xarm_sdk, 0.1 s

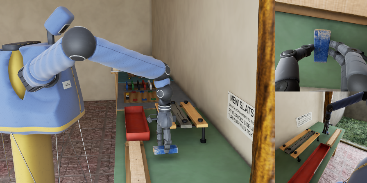R 738 -276 66, 0 1 -100, -34 94 1, 40, tips 0 -31 176, 15 32 178, -15 32 178. Base. Camera 925 -1608 650, -22 95 -23, 97 22 -3
arm.set_servo_cartesian([738.2, -275.5, 66.2, 179.7, 0.1, -159.8])
arm.set_gripper_position(223)
arm.move_thumb(0.0, -30.5, 175.5)
arm.move_index(15.2, 31.9, 177.7)
arm.move_middle(-15.2, 31.9, 177.8)
base.move(0.0, 0.0, 0.0)

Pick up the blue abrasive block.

arm.set_servo_cartesian([719.1, -265.1, 68.7, 179.6, 0.1, -150.3])
arm.set_gripper_position(140)
arm.move_thumb(0.0, 8.5, 157.5)
arm.move_index(15.2, -1.2, 165.7)
arm.move_middle(-15.2, -1.2, 165.8)
